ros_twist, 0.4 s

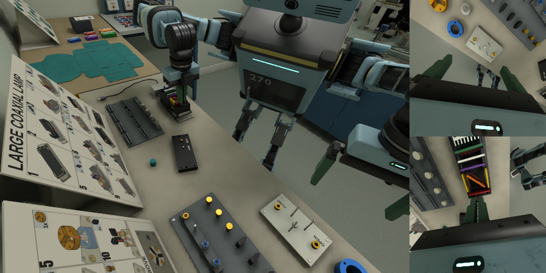R 432 -232 942, -1 -1 -100, -92 39 0, 4. L 617 273 1049, 0 0 -100, 0 -100 0, 110. Base. Camera 912 133 1349, -63 -34 -70, -52 85 6

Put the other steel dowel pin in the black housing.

right_twist: {linear: {x: -0.003, y: 0.002, z: -0.003}, angular: {x: 0.02, y: -0.02, z: 0.02}}
right_gripper: {position: 0.000}
left_twist: {linear: {x: 0.000, y: 0.000, z: 0.000}, angular: {x: 0.00, y: 0.00, z: 0.00}}
left_gripper: {position: 0.110}
cmd_vel: {linear: {x: 0.000, y: 0.000}, angular: {z: 0.000}}
